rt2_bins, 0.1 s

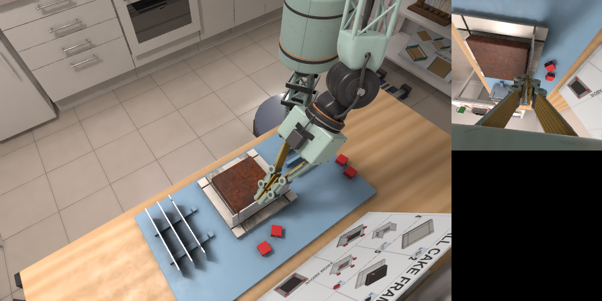R 158 -901 98, -29 -54 -79, 88 -47 0, 2. Base. Camera 273 -1250 793, -32 50 -81, 88 48 -5

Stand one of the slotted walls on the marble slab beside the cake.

0 128 128 125 127 128 127 255 128 128 128
